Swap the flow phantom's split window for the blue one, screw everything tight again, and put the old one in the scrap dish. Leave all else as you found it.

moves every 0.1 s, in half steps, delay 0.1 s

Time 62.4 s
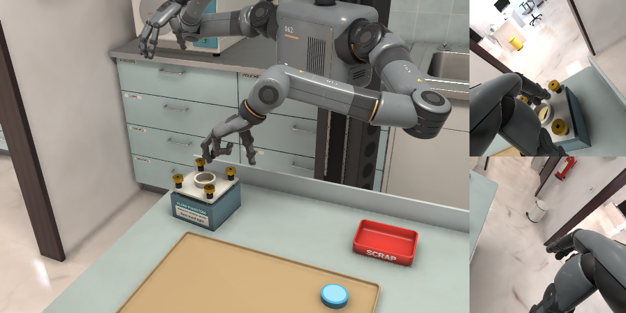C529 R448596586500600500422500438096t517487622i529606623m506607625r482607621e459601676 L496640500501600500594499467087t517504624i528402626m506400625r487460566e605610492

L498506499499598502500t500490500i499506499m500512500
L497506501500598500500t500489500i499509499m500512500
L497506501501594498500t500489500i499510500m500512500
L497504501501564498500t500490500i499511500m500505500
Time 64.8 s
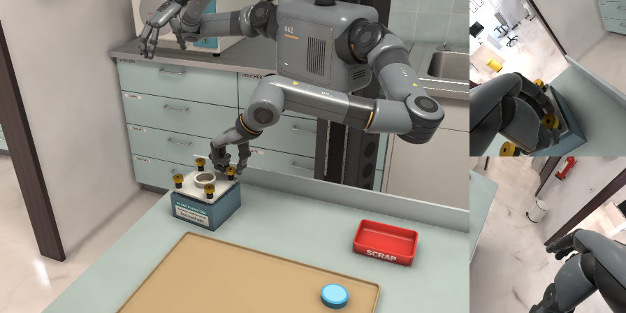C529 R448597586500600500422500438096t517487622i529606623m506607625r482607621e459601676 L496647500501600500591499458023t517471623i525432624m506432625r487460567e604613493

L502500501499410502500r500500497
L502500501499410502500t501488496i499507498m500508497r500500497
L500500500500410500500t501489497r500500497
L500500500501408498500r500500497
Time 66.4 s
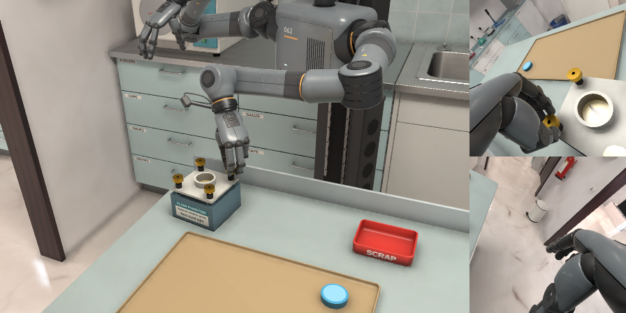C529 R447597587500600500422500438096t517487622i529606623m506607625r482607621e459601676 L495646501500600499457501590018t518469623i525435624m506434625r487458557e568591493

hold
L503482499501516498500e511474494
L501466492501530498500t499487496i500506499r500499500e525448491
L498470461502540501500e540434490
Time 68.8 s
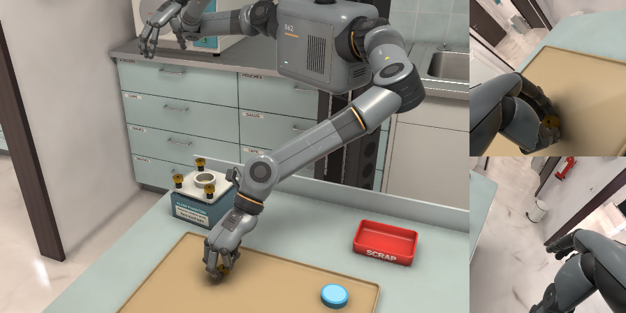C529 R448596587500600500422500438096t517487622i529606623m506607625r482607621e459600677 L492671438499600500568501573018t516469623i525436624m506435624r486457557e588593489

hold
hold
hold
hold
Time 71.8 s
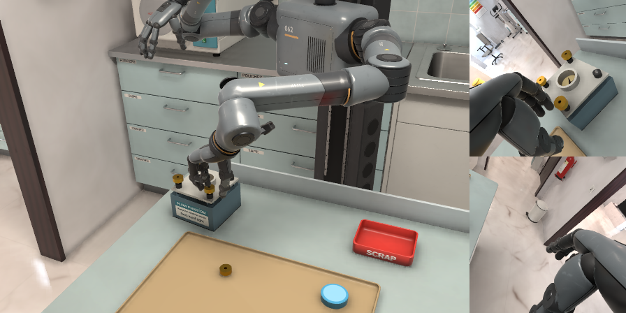C529 R448596586500600500422500438096t517487622i529606623m506607625r482607621e459601676 L486641471499600499566500425041t517482623i526425625m506424625r487460566e578587490

L493510540501554498500e441508519
L496506520501528498500
hold
hold
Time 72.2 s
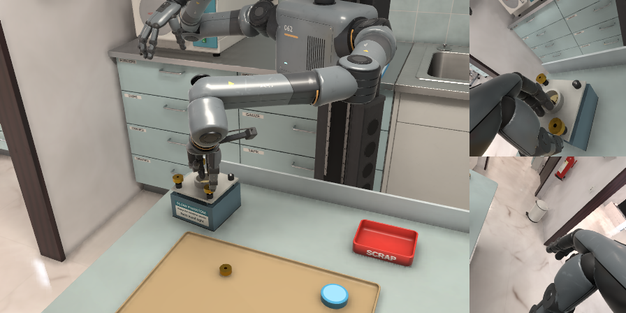C529 R447597587500600500422500438096t517487622i529606623m506607625r482607621e459601676 L483642480500600500529500404041t517482623i526425625m506424625r487460566e565589494

hold
hold
hold
L499502502
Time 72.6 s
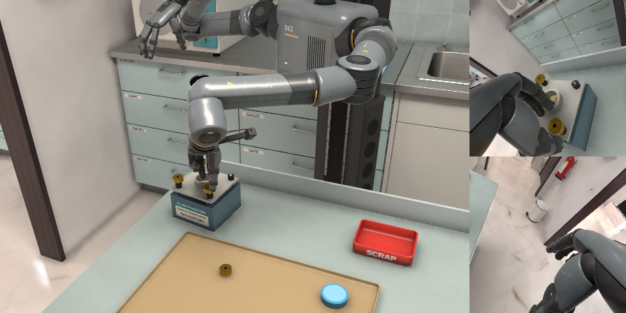C529 R448597586500600500422500438096t517487622i529606623m506607625r482607621e459601676 L484642480500600500529500404041t517482623i526425625m506424625r487460566e565589494

hold
hold
hold
L500510500
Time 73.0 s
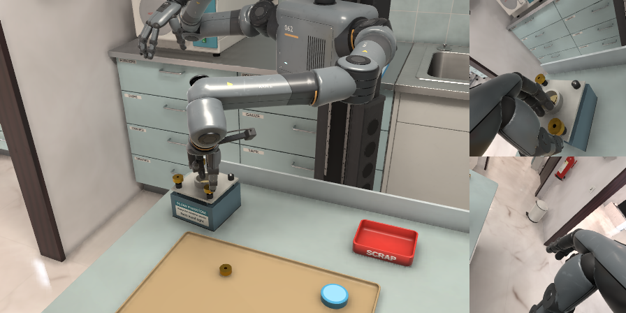C529 R448597586500600500422500438096t517487622i529606623m506607625r482607621e459601676 L484642480500600500529500404041t517482623i526425625m506424625r487460566e565589494

L498520499t500497500i500502500m500503500
L498524499t500496500m500502500
L498520499t500498500m500502500
L500512500499498502500t500494500i499506500m500507500
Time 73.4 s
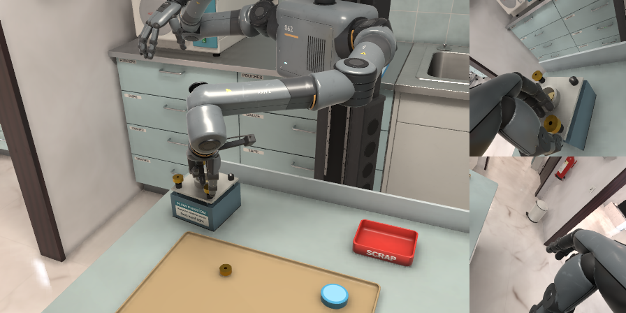C529 R448597586500600500422500438096t517487622i529606623m506607625r482607621e459601676 L483646480501600500529500404036t517479623i526427625m506426625r487460566e564591494

L502504501500496500500t500490500i499511500m500511500
L502500501500498500500t500496500i500502500m500502500
L500500500500496500500t500501500i500501500m500502500
L500498500500466500500t500501500i500501500m500502500
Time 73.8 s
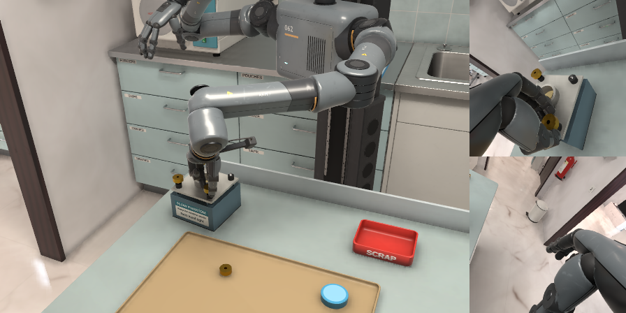C529 R448596586500600500422500438096t517487622i529606623m506607625r482607621e459601676 L483647480500600500531500405024t517473624i525433625m506433625r487460566e565591494

L502498501500430500500t501494498i500506499m500506498r500500499e582490472
L506498502500412500500t501487497i499508498m500508497r500500497
Re500498500 L506496502500408500500t500497500i500501500m500501500r500500501e594470481
L504496501500408500500i500502500m500502500r500500501
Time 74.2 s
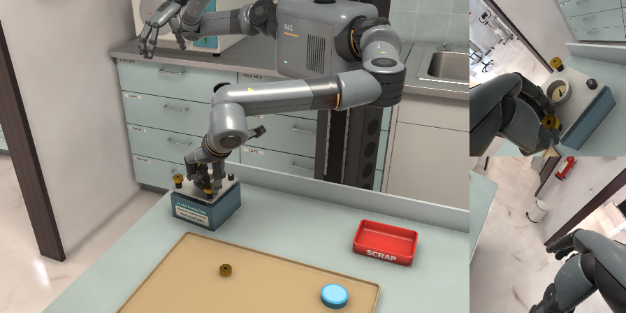C529 R448596586500600500422500438096t517487622i529606623m506607625r482607621e459600677 L483647480501600499574499432019t516471623i525435624m506436624r487460565e579589490

L502498501499410502500t502495499i500505499m500505498r500500499
L501498503499416502500t502489497i499508498m500509497r500500497
L504498501501422503500m500508497
L503500503502422501500t502488497i499508498m500509497r500500497
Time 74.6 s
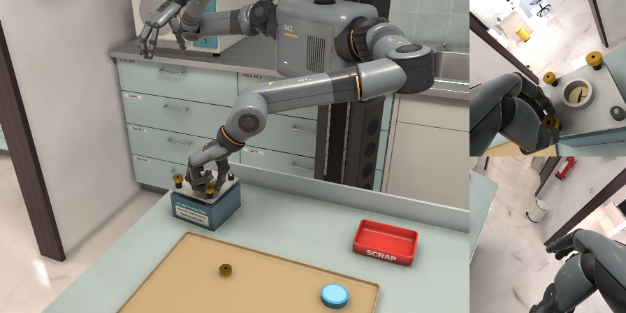C529 R447597587500600500422500438096t517487622i529606623m506607625r482607621e459600677 L483647480501600500599499490018t517470623i525435625m506436625r487460564e592582488

L501498503500420500500r500500497e513518499
L500498504497416501500
L500498504497412501500r500500497
L500498504500410500500
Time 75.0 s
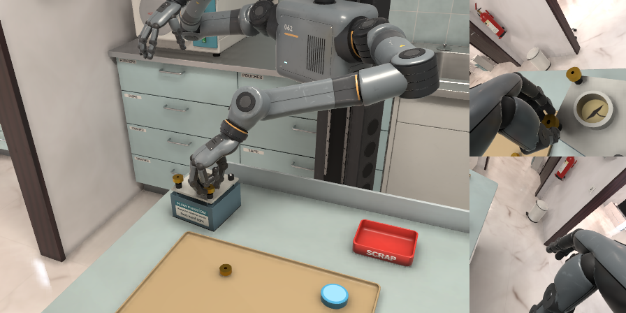C529 R448597586500600500422500438096t517487622i529606623m506607625r482607621e459600677 L483647481501600500588499548018t517469623i525435625m506436625r487460561e595584488

L500498504500408500500e444514499
L499498502498408499500t501490497i499509497r500499498
L499500502498410499500
L499498504499410497500e421510516
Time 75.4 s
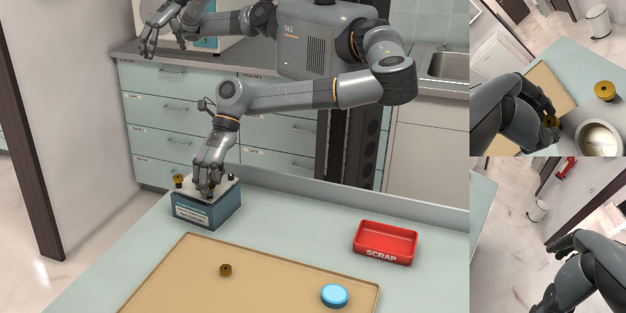C529 R448597586500600500422500438096t517487622i529606623m506607625r482607621e459600676 L483647481500600500538500593018t518470623i525435625m506436625r487459558e585588489

L499496502499408497500t500489497i499508498r500499499e412500521
L499496502499408497500
L499496504499410497500e419500530
L499494504499426497500e435476528
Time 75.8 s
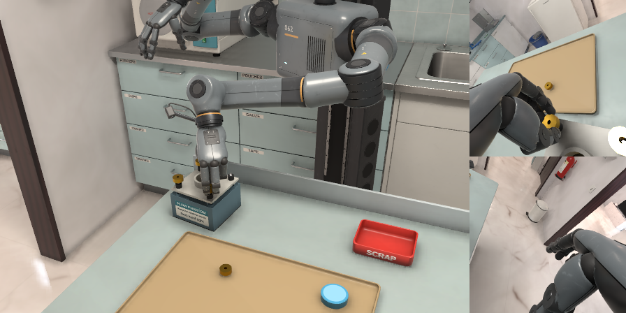C529 R448597586500600500422500438096t517487622i529606623m506607625r482607621e459600677 L483647481500600501472499596018t518470623i525435625m506437625r487458557e568591493

L499494504498460499500
hold
hold
hold
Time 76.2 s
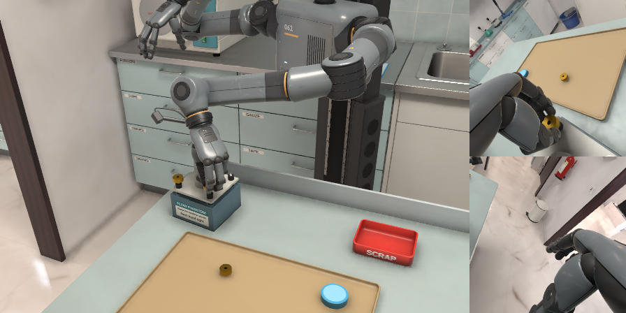C529 R448597587500600500422500438096t517487622i529606623m506607625r482607621e459600677 L482646481500600500448500585018t517471623i525436625m506437625r487458557e559588496

hold
hold
L501498498
hold
hold
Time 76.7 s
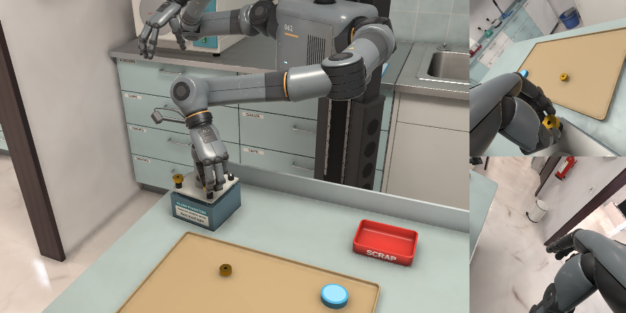C529 R448597586500600500422500438096t517487622i529606623m506607625r482607621e459600677 L482646481500600500448500586018t517471623i525436625m506437625r487458557e559588496

hold
Re500498500 L500482496500518500500e511470494
L499464487500538500500e531452487
L495468453500558500500e549464481
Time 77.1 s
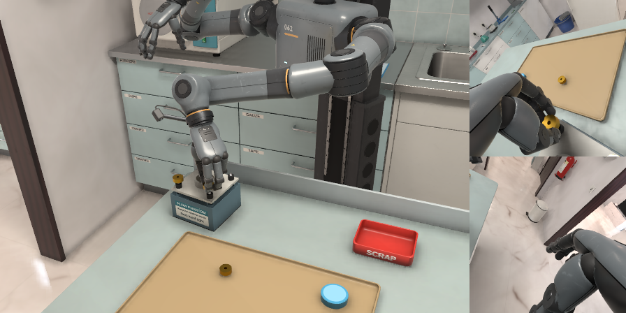C529 R447597586500600500422500438096t517487622i529606623m506607625r482607621e459600677 L482643480500600500456500590018t517471623i525436625m506437625r487458557e560585496

L489488418502576501500e563490476
L485510393502588501500
L483532386499592502500
L484560399499582502500
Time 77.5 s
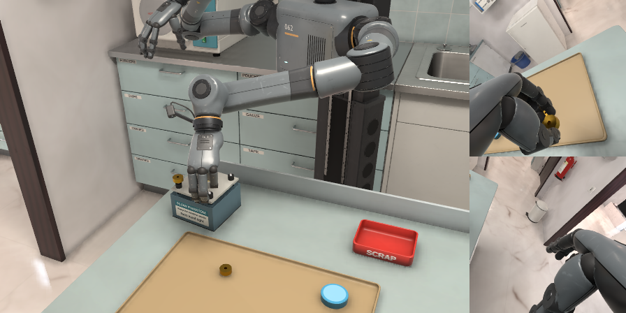C529 R448596586500600500422500438096t517487622i529606623m506607625r482607621e459600677 L480643462501600501513499599018t517471623i525436625m506437625r487458557e572581491

L488582416499568504500
L491588432499556504500
L492582443499548504500
L495572459501534503500e483530506
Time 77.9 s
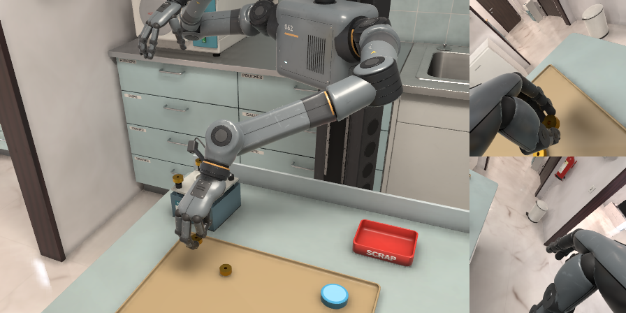C529 R448597586500600500422500438096t517487622i529606623m506607625r482607621e459600677 L477659445501600500558499581018t517471623i525436625m506437624r487458557e576589490

L497562475501520503500
L498546488
L501534498
L499518502
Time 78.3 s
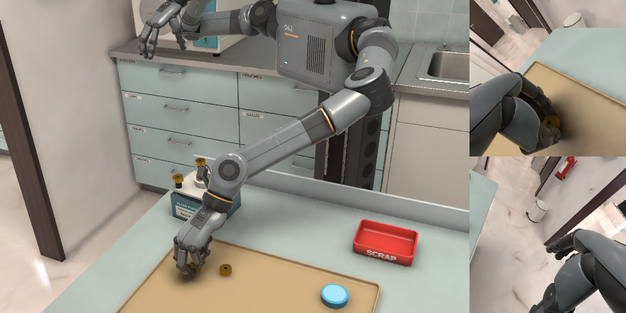C529 R448597586500600500422500438096t517487622i529606623m506607625r482607621e459600677 L477671440500600501568499573018t517471623i525436625m506437624r487458557e573595492

hold
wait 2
L498502499500500500500
hold
hold
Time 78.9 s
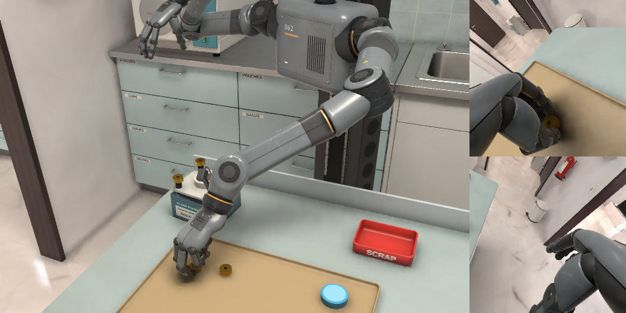C529 R448597587500600500422500438096t517487622i529606623m506607625r482607621e459600677 L476671440499600500568500573018t517471623i525437624m506438624r487458557e573596492

L500502500
L500500500
hold
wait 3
L502506501500498500500t501493498i500503499m500503499
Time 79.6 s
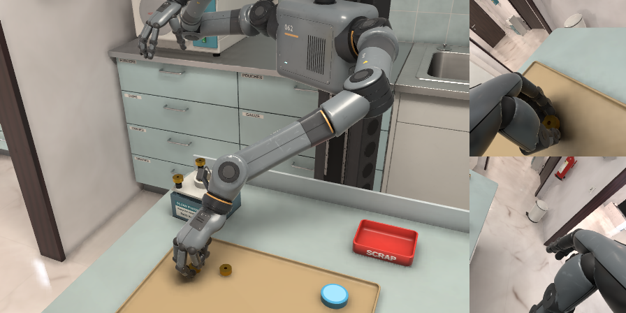C529 R448596586500600500422500438096t517487622i529606623m506607625r482607621e459600677 L476671440500600500568500573018t517471623i525437624m506438624r487458557e573596492

L502508501t499500500i500501500m500501500
L502508501t500501500i500499500m500499500
L502506501501502498500t500502500i500498500m500498500
L502488501t500502500i500498500m500498500
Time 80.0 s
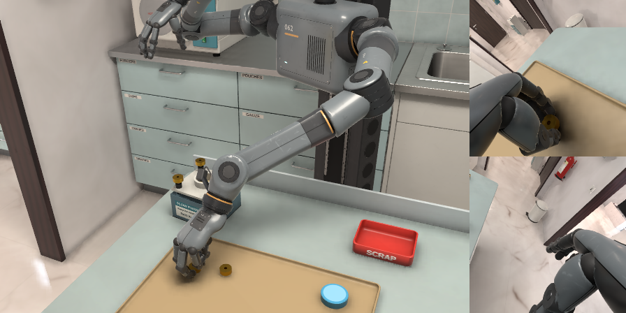C529 R448596587500600500422500438096t517487622i529606623m506607625r482607621e459600677 L476671440499600500568501574020t516472623i525436625m506437624r487458557e573596492

L500466504500504500500t500503500i500497500m500497500
L496440522500522500500t500508500i501491500m500490500r500501504
L492430542500542500500m500490500r500501505
L487420559500560500500r500501505
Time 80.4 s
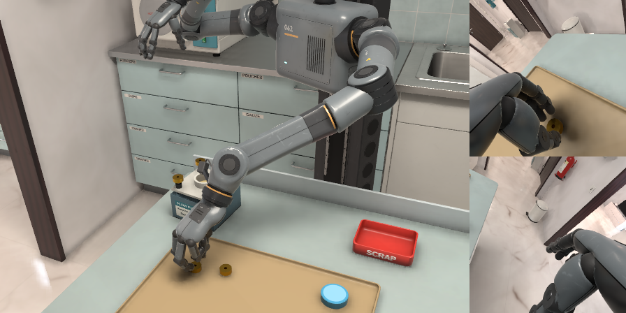C529 R448597586500600500422500438096t517487622i529606623m506607625r482607621e459600677 L476663443500600500576500565032t516478623i526429625m506430624r487459559e577591490

L482420572500574500500r500501506
L480418578500582500500
L481426581503586499500r500500504
L478446588503592499500
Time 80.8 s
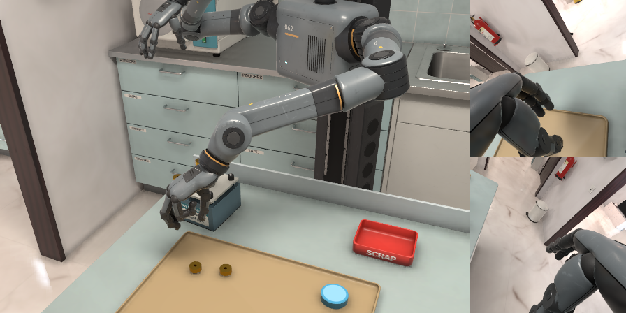C529 R448597586500600500422500438096t517487622i529606623m506607625r482607621e459600677 L472646458500600499599500516040t516482623i526425625m506425624r487460565e579584490

L475470596502598501500r500500501e451510511
L475488596502598501500e436514515
L476496587502592501500
L480500578503580499500
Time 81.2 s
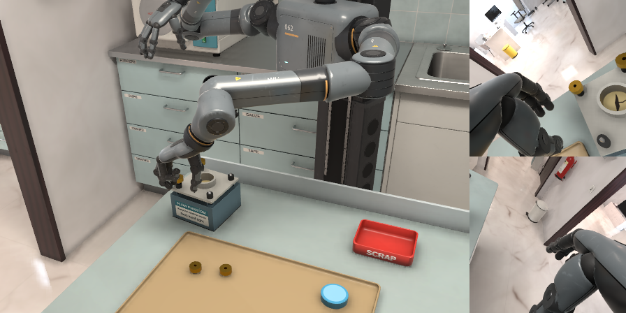C529 R448596586500600500422500438096t517487622i529606623m506607625r482607621e459600677 L468641475500600499590500456040t516482623i526425625m506425624r487460567e571586492

L482500566503568499500
L486504551502552501500
L490508535500534500500
L497506518501516498500
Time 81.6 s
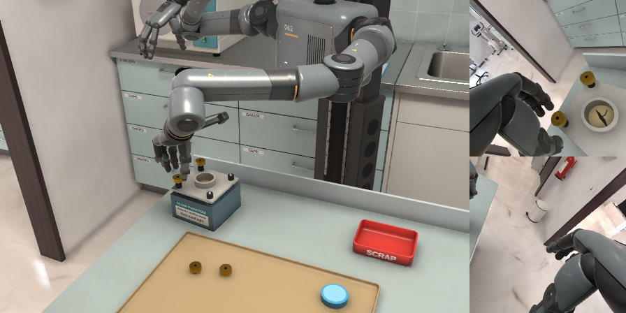C529 R448597587500600500422500438096t517487622i529606623m506607625r482607621e459600677 L464641490499600500556500417040t516482623i526425625m506425624r487460567e557589498

L500502504501506498500
hold
L500500500
L499502502
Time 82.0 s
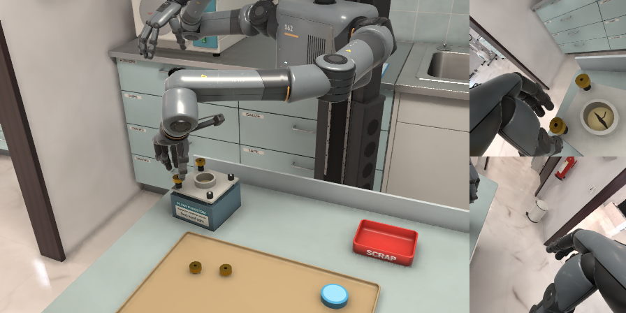C529 R448597586500600500422500438096t517487622i529606623m506607625r482607621e459600677 L463642492500600500550500413040t516482623i526425625m506425624r487460567e554590500

L499512502
L502522501t500498500i500502500m500502500
L502526501t501496500
L500524500t500498500
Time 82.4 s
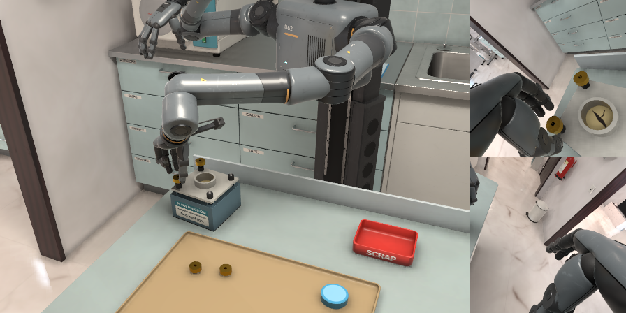C529 R448597586500600500422500438096t517487622i529606623m506607625r482607621e459600677 L463645492500600500550500413039t516481623i526426625m506426624r487460567e554591500

L500514500500498500500t500494500i499507500m500506500
L500502500499496502500t500489500i499511500m500511500
L500498500499498502500t500497500i500502500m500502500
L502500501500496500500t500501500i500501500m500501500e506492496
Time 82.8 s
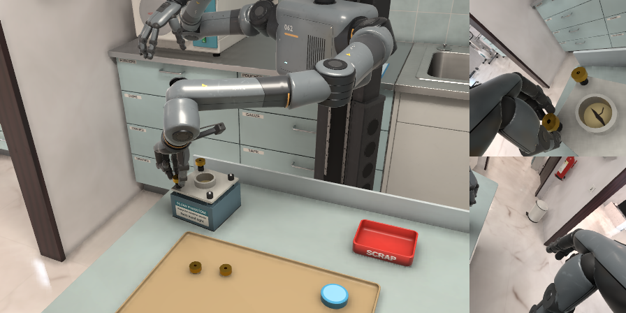C529 R448597586500600500422500438096t517487622i529606623m506607625r482607621e459600677 L463647492500600500551500414023t517473623i525433625m506433625r487460567e554592500

L501500498501466498500t500498500m500504500e537488478
L501498498500430500500t500497500m500505500
L504498501500414500500t500496500m500505500
L505496504500412500500i500501500m500501500
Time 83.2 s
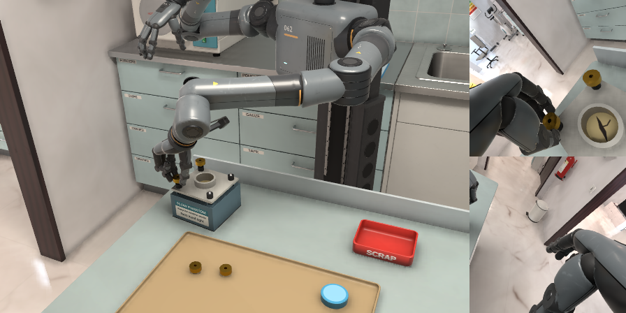C529 R447597586500600500422500438096t517487622i529606623m506607625r482607621e459600677 L463647492501600500577499436021t517472623i525432625m506436625r487460567e562590495

L503498503500416500500t501496499i500504499m500504498r500500499
L501498503500422500500t501490497i499507498m500507497r500500497e536458491
L501498503499424502500t502487496i499508498m500509496e524474494
L500498504499424502500r500500497
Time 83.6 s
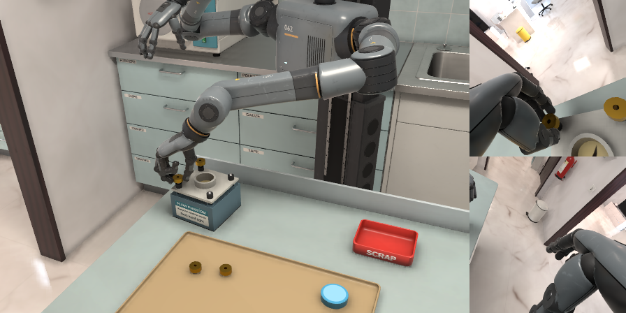C529 R447597587500600500422500438096t517487622i529606623m506607625r482607621e459600677 L463647492501600500600499498019t517470623i525435624m506435625r487460564e575582491

L500498504499420502500m500509497r500500497
L500498504499414502500r500500497
L499498504500412500500r500500497
L499498502498410499500t501489497r500500497
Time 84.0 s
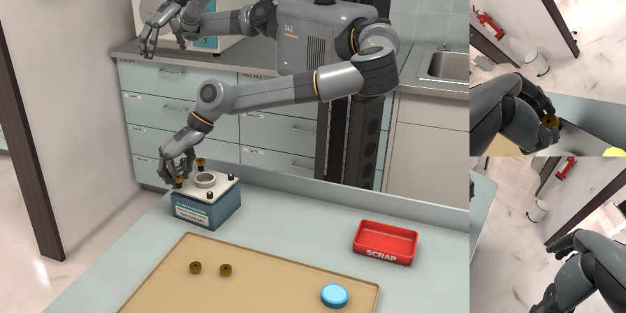C529 R448597586500600500422500438096t517487622i529606623m506607625r482607621e459600677 L463647493500600501586500550019t517470623i525434625m506435625r487460561e574583491

L499498502498410499500
L497498501498410499500r500499497
L497498501498410499500e428508534
L497498501498410499500
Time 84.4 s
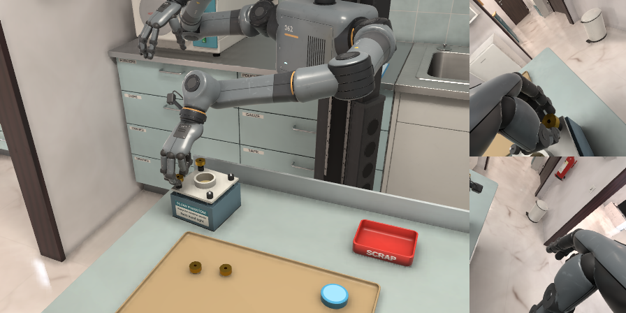C529 R448597586500600500422500438096t517487622i529606623m506607625r482607621e459600677 L463647493500600501537499593019t517470623i525435624m506435625r487459558e563587495

L497498501499408497500r500499499
L497498501499410497500
L497496501499410497500e424512562
L498494499499410497500
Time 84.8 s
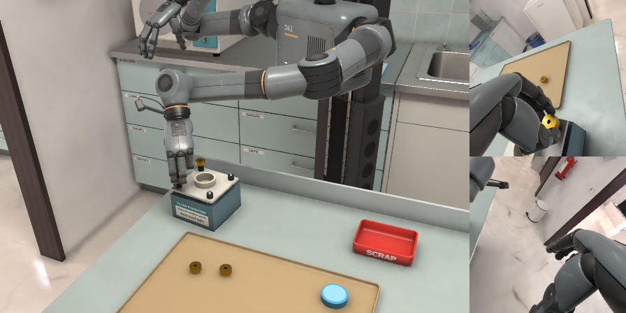C529 R448597586500600500422500438096t517487622i529606623m506607625r482607621e459600677 L462647493500600501463499593018t517470623i525435624m506436625r487458557e544591507

L499494502499424497500e437500566
L499498502498458499500
L500496500
Lt500489497i500505498m500507497r500499500
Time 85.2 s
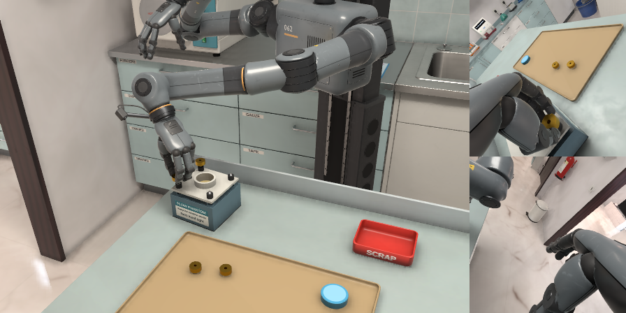C529 R447597587500600500422500438096t517487622i529606623m506607625r482607621e459600677 L462646493500600500433500574019t517470623i525435624m506436625r487458557e536591516

Lt500492498i500503499m500506498
hold
hold
L501484498500516500500e511482483
